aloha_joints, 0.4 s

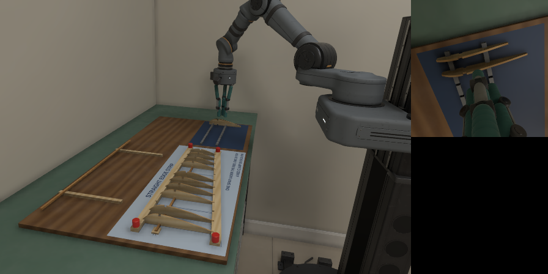R joints 41 -4 46 93 -12 47 10, 503 -351 872, 0 1 -100, -87 -50 0, 18. Torso joints 770. Base. Camera 331 941 1224, 18 -92 -34, -98 -20 4
[0.718, -0.064, 0.804, 1.630, -0.209, 0.828, 0.171, 0.14, 0.770, 0.000, 0.000, 0.000]

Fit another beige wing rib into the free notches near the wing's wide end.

[0.724, -0.058, 0.837, 1.608, -0.208, 0.807, 0.168, 0.14, 0.770, 0.000, 0.000, 0.000]
